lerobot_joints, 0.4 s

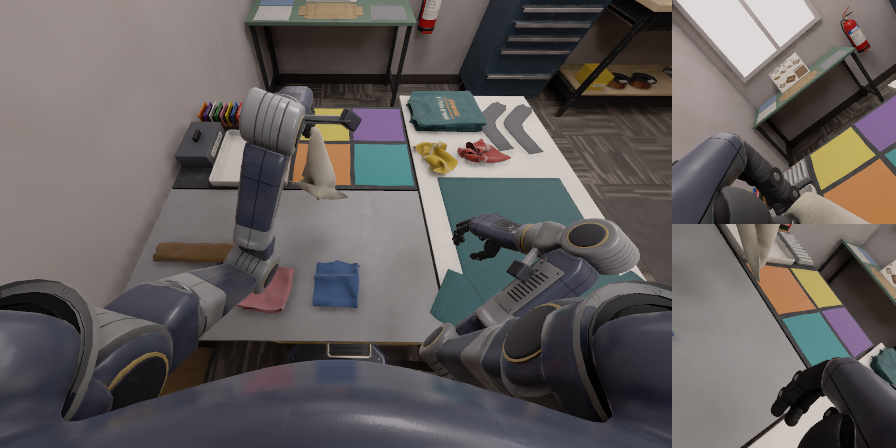R joints 44 9 6 120 40 -115 -58, 335 -326 1003, 0 0 -100, 87 50 0, 31, tips 15 24 124, 24 70 125, 6 70 125, -10 40 66, -21 39 59. L joints -13 42 -15 111 -15 -97 20, 542 65 1188, 38 0 -93, -93 -1 -38, 0, tips 15 -37 125, 26 -48 125, 8 -49 126, -10 -43 56, -22 -42 51. Torso joints 686. Base. Head 0 60. Camera 100 -1 1530, 50 0 -87, 0 -100 0
{"right_j1.pos": 43.7, "right_j2.pos": 8.8, "right_j3.pos": 5.5, "right_j4.pos": 120.3, "right_j5.pos": 39.7, "right_j6.pos": -114.9, "right_j7.pos": -57.5, "right_grip.pos": 33, "right_thumb_x.pos": 14.9, "right_thumb_y.pos": 23.6, "right_thumb_z.pos": 124.0, "right_index_x.pos": 23.9, "right_index_y.pos": 70.0, "right_index_z.pos": 125.2, "right_middle_x.pos": 6.1, "right_middle_y.pos": 70.0, "right_middle_z.pos": 124.9, "right_ring_x.pos": -9.9, "right_ring_y.pos": 40.1, "right_ring_z.pos": 65.7, "right_little_x.pos": -21.3, "right_little_y.pos": 39.2, "right_little_z.pos": 59.4, "left_j1.pos": -12.7, "left_j2.pos": 41.5, "left_j3.pos": -15.0, "left_j4.pos": 111.0, "left_j5.pos": -15.1, "left_j6.pos": -97.1, "left_j7.pos": 19.9, "left_grip.pos": 0, "left_thumb_x.pos": 15.3, "left_thumb_y.pos": -36.7, "left_thumb_z.pos": 125.5, "left_index_x.pos": 25.9, "left_index_y.pos": -48.2, "left_index_z.pos": 125.1, "left_middle_x.pos": 8.1, "left_middle_y.pos": -48.9, "left_middle_z.pos": 125.5, "left_ring_x.pos": -10.0, "left_ring_y.pos": -42.8, "left_ring_z.pos": 55.9, "left_little_x.pos": -21.8, "left_little_y.pos": -42.1, "left_little_z.pos": 50.6, "t1.pos": 685.8, "forward.pos": 0.0, "left.pos": 0.0, "turn_left.pos": 0.0, "pan.pos": 0.1, "tilt.pos": 60.0}

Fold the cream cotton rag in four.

{"right_j1.pos": 43.7, "right_j2.pos": 8.8, "right_j3.pos": 5.5, "right_j4.pos": 120.3, "right_j5.pos": 39.7, "right_j6.pos": -114.9, "right_j7.pos": -57.5, "right_grip.pos": 32, "right_thumb_x.pos": 15.1, "right_thumb_y.pos": 23.5, "right_thumb_z.pos": 124.0, "right_index_x.pos": 23.9, "right_index_y.pos": 70.1, "right_index_z.pos": 125.2, "right_middle_x.pos": 6.1, "right_middle_y.pos": 70.1, "right_middle_z.pos": 124.9, "right_ring_x.pos": -9.9, "right_ring_y.pos": 40.4, "right_ring_z.pos": 65.5, "right_little_x.pos": -20.8, "right_little_y.pos": 39.4, "right_little_z.pos": 59.4, "left_j1.pos": -12.7, "left_j2.pos": 41.5, "left_j3.pos": -15.0, "left_j4.pos": 111.0, "left_j5.pos": -15.1, "left_j6.pos": -97.1, "left_j7.pos": 19.9, "left_grip.pos": 0, "left_thumb_x.pos": 17.2, "left_thumb_y.pos": -63.2, "left_thumb_z.pos": 114.9, "left_index_x.pos": 20.6, "left_index_y.pos": -37.8, "left_index_z.pos": 120.6, "left_middle_x.pos": 4.6, "left_middle_y.pos": -37.2, "left_middle_z.pos": 119.1, "left_ring_x.pos": -9.9, "left_ring_y.pos": -42.4, "left_ring_z.pos": 56.0, "left_little_x.pos": -21.2, "left_little_y.pos": -41.3, "left_little_z.pos": 51.2, "t1.pos": 685.8, "forward.pos": 0.0, "left.pos": 0.0, "turn_left.pos": 0.0, "pan.pos": 0.2, "tilt.pos": 60.0}
